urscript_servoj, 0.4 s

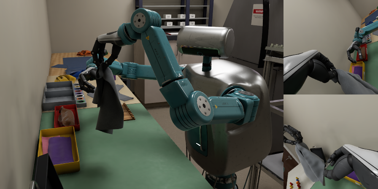R joints 100 42 -69 90 126 -43 39, 576 -40 282, -34 87 -34, 93 37 0, 24, tips 15 27 124, 21 66 125, 4 66 126. L joints 112 29 -38 86 81 -89 10, 570 118 403, 26 -27 -93, -65 66 -37, 0, tips 16 -40 123, 22 -54 125, 4 -53 124. Torso joints 192. Base. Camera 701 1020 589, -27 -91 -31, -96 28 0
servoj([1.7534, 0.7411, -1.2067, 1.5636, 2.2047, -0.7539, 0.6858]) # right
rq_move(191) # right
set_thumb([0.015, 0.027, 0.124]) # right
set_index([0.021, 0.066, 0.125]) # right
set_middle([0.004, 0.066, 0.126]) # right
servoj([1.9537, 0.5108, -0.6589, 1.4973, 1.4143, -1.5508, 0.1793]) # left
rq_move(255) # left
set_thumb([0.016, -0.040, 0.123]) # left
set_index([0.022, -0.054, 0.125]) # left
set_middle([0.004, -0.053, 0.124]) # left
set_torso([0.192])
set_base([0.000, 0.000, 0.0000])

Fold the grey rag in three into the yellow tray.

set_thumb([0.017, -0.056, 0.116]) # left
set_index([0.020, -0.042, 0.120]) # left
set_middle([0.005, -0.049, 0.122]) # left
set_base([0.000, 0.000, -0.0001])
